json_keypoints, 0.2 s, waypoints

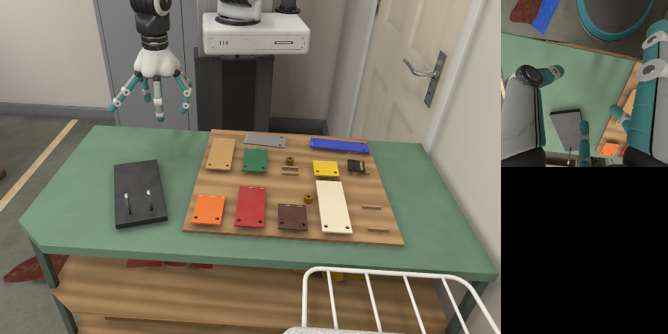R 426 -224 107, -1 -1 -100, 79 61 -1, 98, tips 0 -62 147, 113 -37 129, 32 44 147, -32 44 147, -113 -37 129. Base. Camera 1319 -119 540, -81 12 -57, 12 99 3
{"arm": {"points": [427.0, -222.6, 227.2, 379.6, -259.5, 107.8, 473.1, -187.8, 106.7], "thumb": [0.0, -62.4, 147.0], "index": [113.0, -36.6, 128.9], "middle": [31.8, 43.8, 147.0], "ring": [-32.0, 43.8, 147.0], "little": [-113.1, -36.5, 129.0]}, "base": [0.0, 0.0, 0.000]}

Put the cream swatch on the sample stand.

{"arm": {"points": [467.7, -180.3, 226.7, 421.3, -201.3, 106.8, 514.0, -160.1, 106.6], "thumb": [0.0, -54.0, 147.0], "index": [112.8, -36.3, 129.3], "middle": [27.3, 37.5, 147.0], "ring": [-27.1, 37.5, 147.0], "little": [-113.0, -36.6, 129.1]}}
